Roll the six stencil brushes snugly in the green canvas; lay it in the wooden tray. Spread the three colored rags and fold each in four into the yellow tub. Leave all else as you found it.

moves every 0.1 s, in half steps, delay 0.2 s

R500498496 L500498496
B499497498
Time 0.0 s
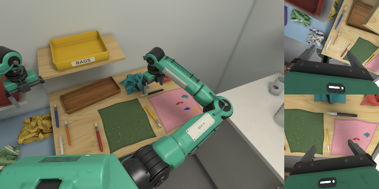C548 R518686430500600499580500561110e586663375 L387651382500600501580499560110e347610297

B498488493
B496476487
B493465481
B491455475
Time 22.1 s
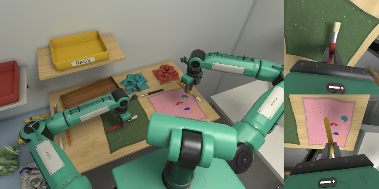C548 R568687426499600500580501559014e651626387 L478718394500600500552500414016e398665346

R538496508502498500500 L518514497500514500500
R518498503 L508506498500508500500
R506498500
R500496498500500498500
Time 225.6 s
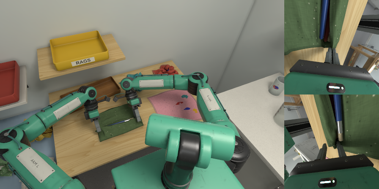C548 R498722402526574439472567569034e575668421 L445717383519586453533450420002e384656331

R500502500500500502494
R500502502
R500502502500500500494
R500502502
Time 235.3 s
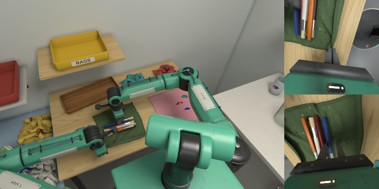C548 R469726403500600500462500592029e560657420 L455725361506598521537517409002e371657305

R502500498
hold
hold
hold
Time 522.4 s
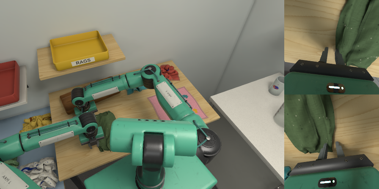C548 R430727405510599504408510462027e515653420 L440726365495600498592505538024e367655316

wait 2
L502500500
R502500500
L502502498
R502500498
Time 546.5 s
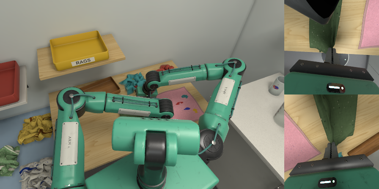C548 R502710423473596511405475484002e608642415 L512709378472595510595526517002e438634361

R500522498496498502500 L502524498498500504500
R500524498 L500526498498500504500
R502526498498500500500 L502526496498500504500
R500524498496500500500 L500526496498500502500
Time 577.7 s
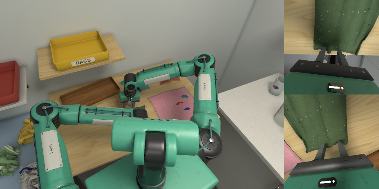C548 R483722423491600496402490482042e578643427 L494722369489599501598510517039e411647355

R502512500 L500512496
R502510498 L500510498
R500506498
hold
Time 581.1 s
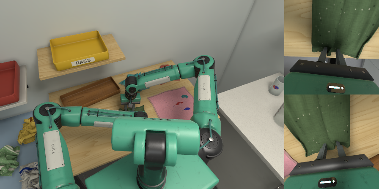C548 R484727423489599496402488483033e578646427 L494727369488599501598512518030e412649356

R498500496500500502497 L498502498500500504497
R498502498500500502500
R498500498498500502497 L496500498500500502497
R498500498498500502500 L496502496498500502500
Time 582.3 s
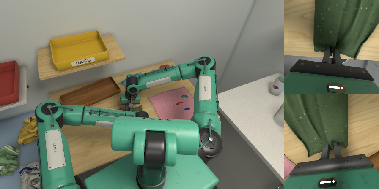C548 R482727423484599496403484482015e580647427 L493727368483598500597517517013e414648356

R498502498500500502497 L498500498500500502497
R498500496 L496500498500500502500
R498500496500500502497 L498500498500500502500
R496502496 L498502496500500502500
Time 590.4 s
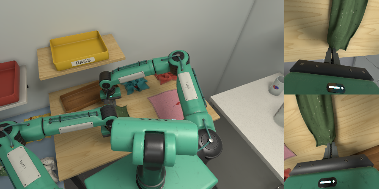C548 R462718424509600502402509483003e546638427 L471717370509600502598491518004e381652334

R484510495502500494500 L484510495502500494500
R486510495502500494500 L484510495502500494500
R486510495502500492500 L484510495502500494500
R486510495 L486512495502500494500
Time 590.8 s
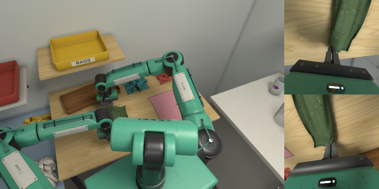C548 R458721423513599503402513483003e540639426 L467720369513599502598486517004e376655329

R488510495 L488512497
R490508496 L492510496
R494506498 L496506496
L498504496
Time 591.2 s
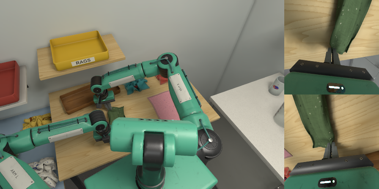C548 R455723423517599503403517483003e534641425 L464723368517598504597482517004e372658325

hold
L502502498498500500500
L502502498
R502500500500500498511 L502502498498500500510
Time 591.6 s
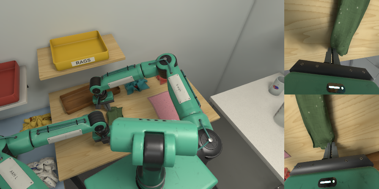C548 R454724422517599503403517483003e533642425 L463723368517598504597482517004e372658324

R502498500 L502498498
R500494498 L502494498
L502492498
hold
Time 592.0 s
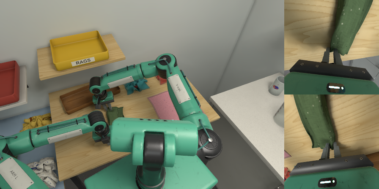C548 R454724423518598503403518483014e533642425 L463724368518598503597482518014e372659324

hold
hold
hold
hold
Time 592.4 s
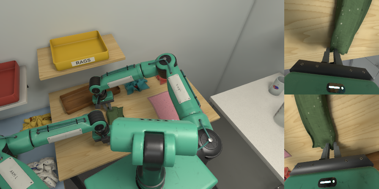C548 R454724423518598503403518483014e533641425 L463723368518598503597482518014e372658324

R504498498 L502498500
hold
R502498500
hold
hold
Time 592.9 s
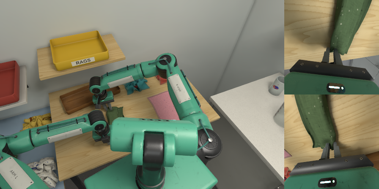C548 R454724423518598503403518483014e533641425 L463723368518598503597482518014e372658324

R500490498498500500500 L502492496504500502500
R498482498496502500500 L500482494506500502500
R498472500494502502500 L500474494506498504500
R500468500492500502500 L504468496506498506500
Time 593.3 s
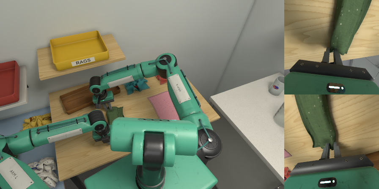C548 R454723423518598503403518483014e533641425 L463722368517598504597483517014e372658324

R508466502494500506500 L512468499504500508500
R518472501496500510500 L516472501501500512500
R524480503497500514500e544492508 L522480503499500514500
R526488503499500514500 L526490503497500512500
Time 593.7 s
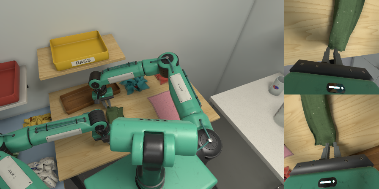C548 R454717423515599498403515483014e536640425 L464716367513599508597485517014e373653325

R522494503498500510500 L522496503496500510500
R516496501498500508500 L516498501498500508500
R510498500 L508498500
hold
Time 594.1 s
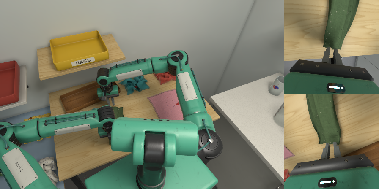C548 R459714424506600496402505483014e546639427 L469714368504600506598495517014e380649333

hold
hold
R508500500498500504532 L510500500500500504532
R518500501496500506500 L518500501500500508500
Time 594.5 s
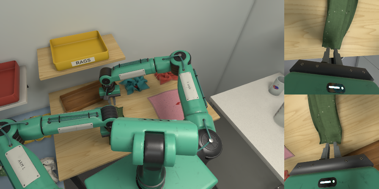C548 R460714424504600496402503483014e549639427 L470714369502600506598497518014e382648335

R524502503496500508500 L524502501500500510500
R522502501496500508500 L522502501500500510500
R518502501496500508500 L518502501500500510500
R516502501498500508500 L516502501500500508500e531488522
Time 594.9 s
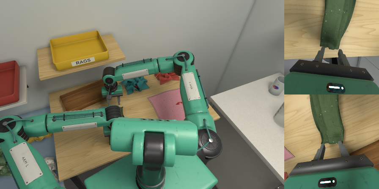C548 R463715425500600494402499483046e554640428 L473714369498600506598501518046e386647339

R510500500 L512500499
R504498498500500502500 L504498498500500502500
hold
hold
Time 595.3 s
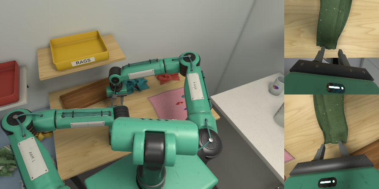C548 R466715425495600492402493483046e560642429 L476715370492600506598507518046e392644343

hold
hold
R502500498500500500510 L502500498500500500494
R504504498500500502500 L502506500498500500500
R504508498 L500510500
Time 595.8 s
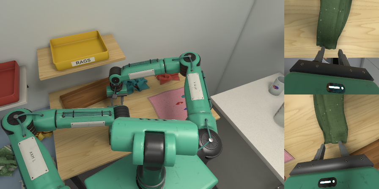C548 R466715425494600492402493483046e561642429 L476715370492599506598507518046e392644344

R504508498502500502500 L500510500498500502500
R502508498502500502500 L502508498496500502500
R502508498502502504500 L502510498
R504510496 L502510498498500502500
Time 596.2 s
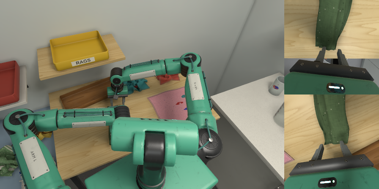C548 R467717426493599493402492483056e562643429 L476716370491599505598508517040e393645344

R504510496502500502500 L500510498498500502500
R500510498 L500510498
R500508498 L500510498
R500508498502500502500e496500500 L500508498500500500500
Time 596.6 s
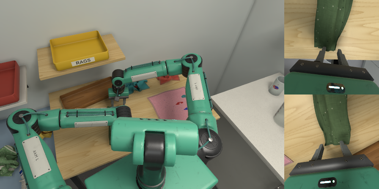C548 R468720425491599494402490483056e564644429 L477719370490599502598510517040e395647346

R500508498 L500510498
R500508496 L500510498
R500510496 L500510498
R500510498502500500500 L500510496
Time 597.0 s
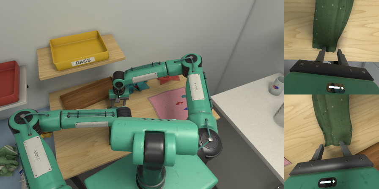C548 R468722426490599495402489483056e564644429 L477721370489599502598510517040e395648346

R500510498 L500510496
R500508496 L500510496
R500508496502500500500 L500508498
L498504498
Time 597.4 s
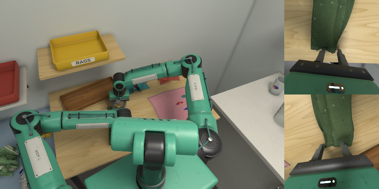C548 R468724426490599496402489483056e563646429 L477724370489599502598510517040e395650346

hold
R498498498
hold
hold
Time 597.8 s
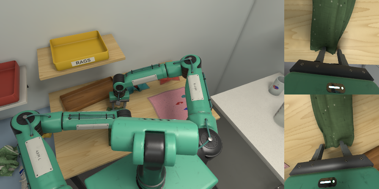C548 R468726426490599496402490483056e563646429 L477725370489599502598510517040e395651346

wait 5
R498500496 L498500498
R498502496 L498502498
R500504498 L500504496
R500504498 L500504496
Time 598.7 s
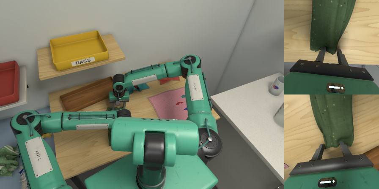C548 R468726425490599496402490483056e563646429 L477725371489599502598510517040e395651346

R500502498 L500504496
R500502496 L500504498
R500502496 L500504498
R500502498
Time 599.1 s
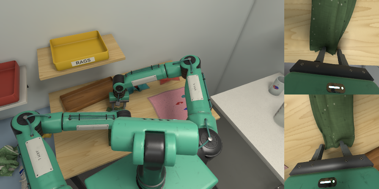C548 R468727426490599496402490483056e563647429 L477726370489599502598510517040e395651346

R500498498 L500498498
hold
hold
hold
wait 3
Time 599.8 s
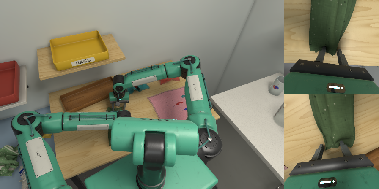C548 R468727426490599496402490483056e563647429 L477727370489599502598510517040e395652346

L500500496
R500500498
L500502498
R500502498 L498502498
L498502498
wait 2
R498502496500500500497 L498502498498500502497
R498502496500500502500 L498502498498500504500
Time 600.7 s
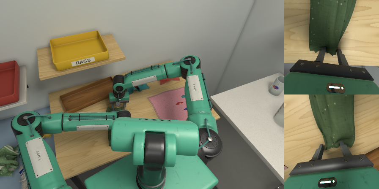C548 R468727426490599496402490483056e563647429 L477727370490599502598510517040e395652346

R496500496498500504497 L496502498500500504497
L496502496500500504500
R496500496500500502497 L494502496498500504497
R494502496500500502500 L494502496498500504500
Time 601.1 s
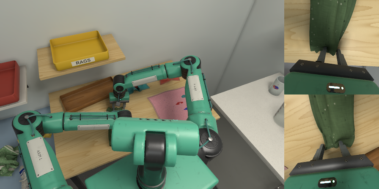C548 R468727425489599496402489483051e563648429 L477727370488599501598511517034e396652347

R494500496498500502497 L494502496500500504497
R494500496498498504500 L494502496500500504500
R494500496500498504497 L494500498500500504497
L494500496500500506500
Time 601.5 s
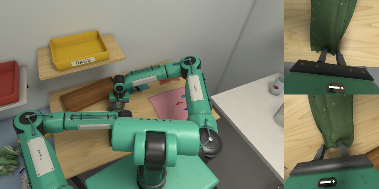C548 R467727425489599496402488483045e563648429 L476727370486599501598513517030e396651347

R494500496500500502497 L494502498500500504497
R494500496498500504500 L494502498498500504500
R494500496498500504497 L494500498498500504497
L494500498500500504500
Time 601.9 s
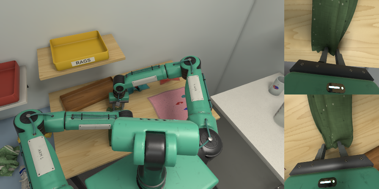C548 R466727425487599496402487483041e563648429 L476727370484599500597515517025e397651348

R496502496500500502497 L494500498500500504497
L494502496500500504500
R496502496500500502497 L496500496500500504497
R494500496500500504500 L496502496500500504500
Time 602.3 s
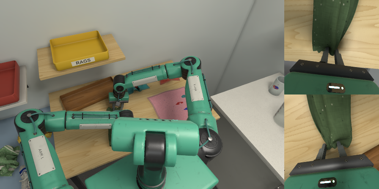C548 R466727425486599495403485483036e563649429 L475727370482598500597518517020e398650348

R494500496500500504497 L496500498500500504497
hold
R498502498498500502497 L496502498500500502497
R496502498 L496502498500500502500
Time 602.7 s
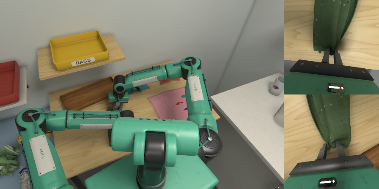C548 R465727425484599496403484483032e564649429 L475727370479598499596520517014e399650349

R496502498500500502497 L496500496500500504497
R496500498500500504500
R496500498500500504497 L496500496500500502497
hold
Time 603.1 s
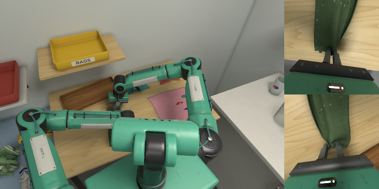C548 R465727425483598495403482483027e564649429 L474727370478597499596522517008e399649349

R496502496500500502497
R496500496 L500502498
R496500496500500502497
hold
